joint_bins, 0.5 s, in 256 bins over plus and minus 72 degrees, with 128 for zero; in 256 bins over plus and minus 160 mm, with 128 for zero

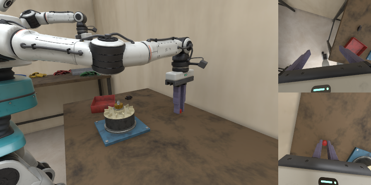R joints 68 61 -57 54 73 -94 91, 501 -574 39, 0 0 -100, -98 19 0, 21. L joints 125 16 -113 76 125 -87 53, 500 80 239, 0 0 -100, 0 -100 0, 128. Torso joints 350. Base. Camera -35 -801 292, 74 61 -29, 63 -78 -5

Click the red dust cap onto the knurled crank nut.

126 159 125 187 148 122 160 1 128 128 128 127 128 127 128 255 126 128 128 128
